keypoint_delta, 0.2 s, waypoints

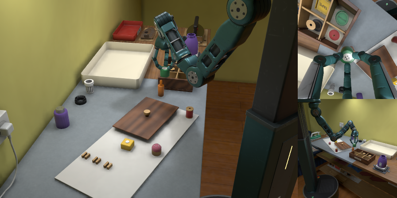R 69 671 1357, 0 100 -1, -21 -1 -98, 29, tips 0 -21 152, 20 12 153, -20 11 153. Base. Camera 1616, 0 53 85, 100 1 0

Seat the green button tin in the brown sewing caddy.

R544501526501499487499500518t500504498i494496497m507496497 B500500500
